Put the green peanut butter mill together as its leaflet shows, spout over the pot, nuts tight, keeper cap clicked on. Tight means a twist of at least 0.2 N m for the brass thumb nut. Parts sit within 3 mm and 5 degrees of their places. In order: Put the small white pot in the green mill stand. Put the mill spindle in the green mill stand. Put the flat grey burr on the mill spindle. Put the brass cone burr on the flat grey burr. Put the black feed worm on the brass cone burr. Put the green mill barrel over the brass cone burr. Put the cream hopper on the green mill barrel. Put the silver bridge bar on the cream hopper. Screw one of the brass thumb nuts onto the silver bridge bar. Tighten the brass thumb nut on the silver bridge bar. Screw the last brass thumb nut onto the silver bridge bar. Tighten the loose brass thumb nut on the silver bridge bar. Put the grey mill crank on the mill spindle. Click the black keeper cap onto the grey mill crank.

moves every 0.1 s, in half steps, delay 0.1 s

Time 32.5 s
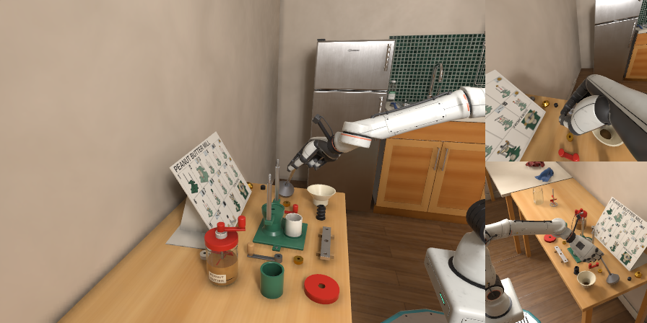C520 R543601510432571517524500597000t521559675i524575677m509562596r486558586l470557577e680532441

R501498504t500497500i500501500m500500496r500501496l500501497
R496494517t500498500m500501498r500502498l500500499
R495490529m500501501r500501501l500499501
R491490535t501504499i501497499m500500503r500500503l501499503
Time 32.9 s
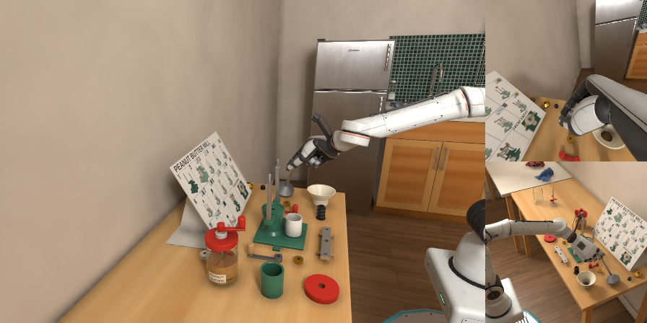C520 R543600512431571517524500597000t521556675i524576677m509562592r486559582l469558575e679532441

R491492535t501510497i501491497m500500502r499500501l501500501
R493494537t501512496i502488496m500501498r499501498l500501499
R493494537t501506498i501494498m500500496r500501496l500501497
R493496537t500498501i500501501m500500496l500501497
